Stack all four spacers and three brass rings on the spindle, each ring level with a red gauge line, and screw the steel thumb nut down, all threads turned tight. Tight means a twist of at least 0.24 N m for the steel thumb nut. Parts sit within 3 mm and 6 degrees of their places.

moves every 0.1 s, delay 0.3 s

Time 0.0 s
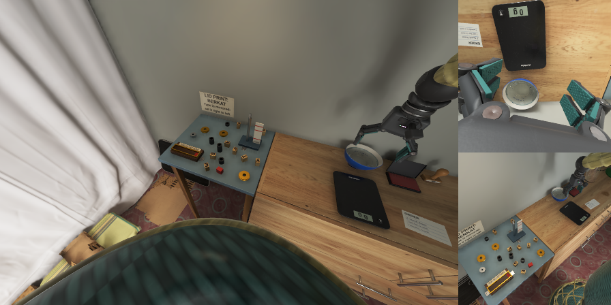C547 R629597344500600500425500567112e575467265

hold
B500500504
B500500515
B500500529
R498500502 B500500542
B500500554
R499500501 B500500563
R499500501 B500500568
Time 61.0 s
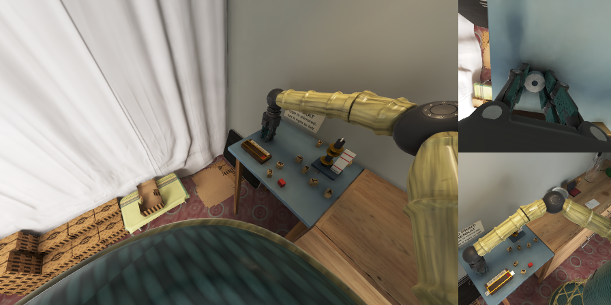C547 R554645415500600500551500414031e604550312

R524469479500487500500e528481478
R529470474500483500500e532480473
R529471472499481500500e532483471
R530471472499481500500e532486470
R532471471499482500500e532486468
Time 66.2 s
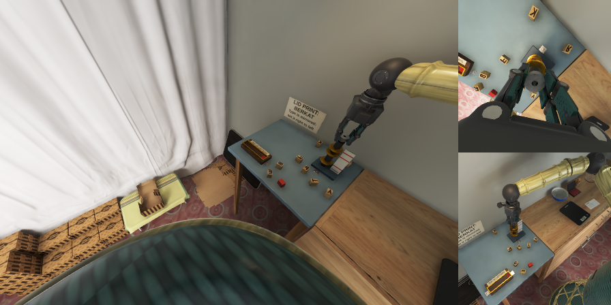C547 R614601365500600500580500440031e652526253

R500502500500552500500
R500502500500552500500e490483501
R500502500500553500500
R500502500500554500500e487481502
R499502500500554500500
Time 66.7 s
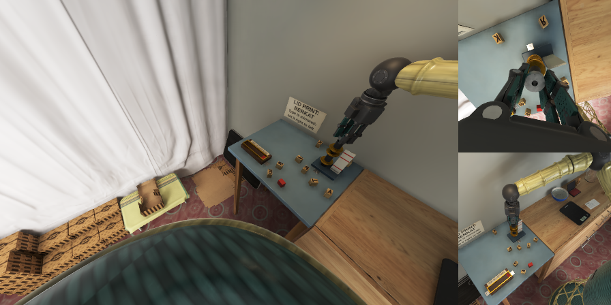C547 R614601365500600500493500400031e647517253

R499502500500555500500e483479503
R499503500500555500500
R499503500500554500500e481479504
R499503500500555500500
R499503500500554500500e477478506
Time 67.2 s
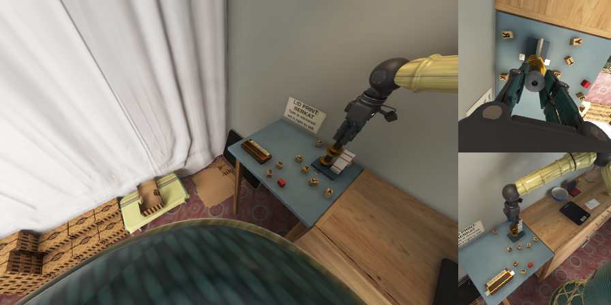C547 R614601365500600500410500456031e640506254

R499503500499554500500
R499503500499555500500e472479508
R499503500500555500500
R499503500500554500500e469480510
R498503500499555500500
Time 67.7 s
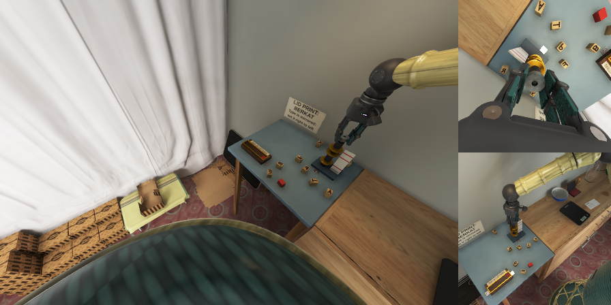C547 R615601365500600500417500556031e627493257

R498503500499555500500
R498503500500554500500e464484513
R498503500499554500500
R499504500499555500500e460488516
R499504500499555500500e460490517
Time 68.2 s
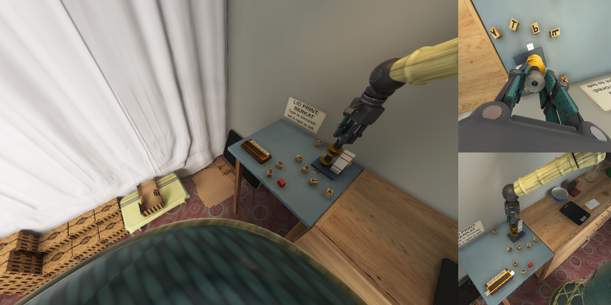C547 R615601365500600500507500600031e609482262

R499504500499555500500e458493518
R499504500499555500500e457495519
R499504500499542500500e467499515
R499504500499519500500e485501509
R499504500499505500500
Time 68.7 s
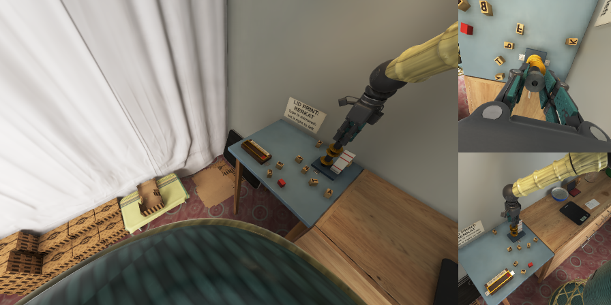C547 R615600365500600501590500544031e588475270

hold
hold
R499504500499499500514
hold
hold
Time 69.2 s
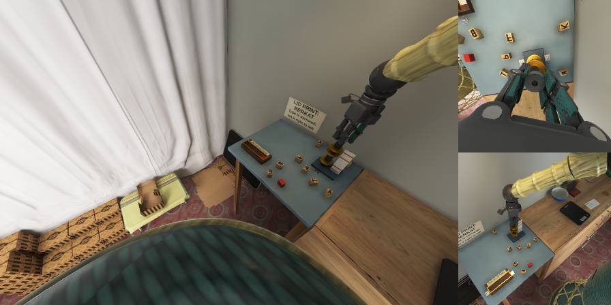C547 R615601365500600501599500517031e579474273

hold
R499499500500487500500
R500500500500465500500
R501500500500450501500e540505484
R500499500500446501500
